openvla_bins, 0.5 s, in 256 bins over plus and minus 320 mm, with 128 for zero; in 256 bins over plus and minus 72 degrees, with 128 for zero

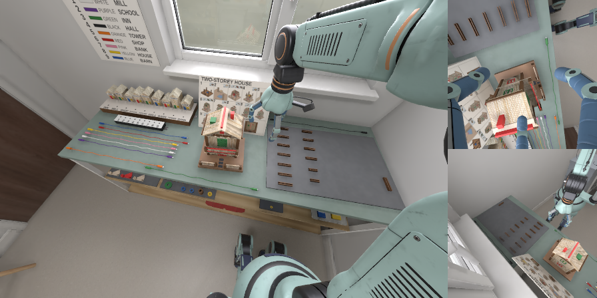R 158 -87 534, 0 55 83, -84 45 -30, 104, tips 0 -60 147, 52 30 147, -52 30 147. Base. Camera 1478, 0 -54 -84

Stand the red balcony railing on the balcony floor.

done
